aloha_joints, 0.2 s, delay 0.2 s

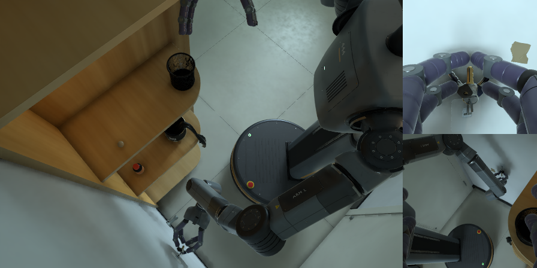R joints 62 54 -22 121 131 -90 87, 469 -73 1437, -14 80 -59, 95 -7 -32, 151, tips 22 -87 176, 22 87 176, -22 87 176, -22 -87 176. L joints 64 36 -127 70 -157 81 -122, 559 495 735, 38 82 -42, -91 42 0, 0, tips 22 10 175, 22 -10 175, -22 -25 176, -22 27 175. Torso joints 771. Camera 493 406 2005, 1 -31 -95, -100 -4 0
[1.116, 0.625, -2.215, 1.229, -2.741, 1.415, -2.134, 0.00, 0.022, 0.010, 0.175, 0.022, -0.010, 0.175, -0.022, -0.025, 0.176, -0.022, 0.027, 0.175, 1.089, 0.951, -0.385, 2.108, 2.278, -1.562, 1.518, 1.00, 0.022, -0.087, 0.176, 0.022, 0.087, 0.176, -0.022, 0.087, 0.176, -0.022, -0.087, 0.176, 0.771]

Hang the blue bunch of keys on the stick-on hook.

[1.114, 0.624, -2.216, 1.226, -2.741, 1.413, -2.135, 0.42, 0.022, 0.041, 0.175, 0.022, -0.041, 0.176, -0.022, -0.042, 0.176, -0.022, 0.041, 0.175, 1.089, 0.951, -0.385, 2.108, 2.278, -1.562, 1.518, 1.00, 0.022, -0.087, 0.176, 0.022, 0.087, 0.176, -0.022, 0.087, 0.176, -0.022, -0.087, 0.176, 0.771]
